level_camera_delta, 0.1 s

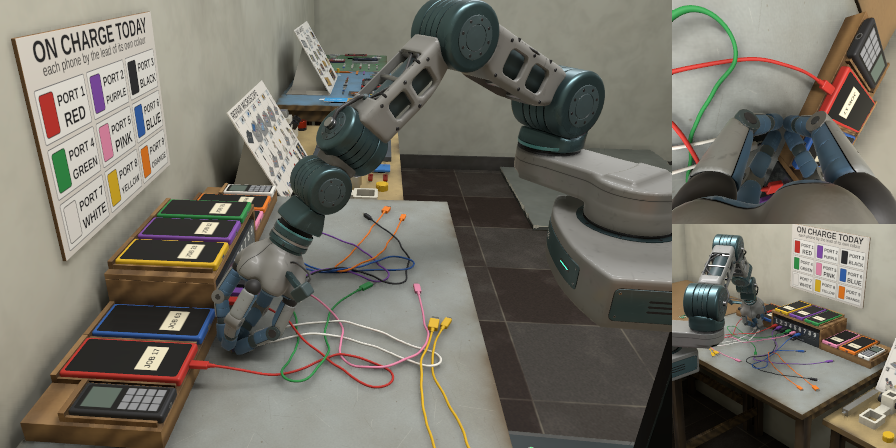R -149 501 675, -49 84 -23, -84 -38 39, 10, tips 0 -15 159, 11 0 158, 0 13 158, -19 0 160. Base. Camera 530, 0 42 91, 100 0 0

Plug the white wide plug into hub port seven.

R499502500500500500490t500502498i495500500m500495500r508500498 B500500500
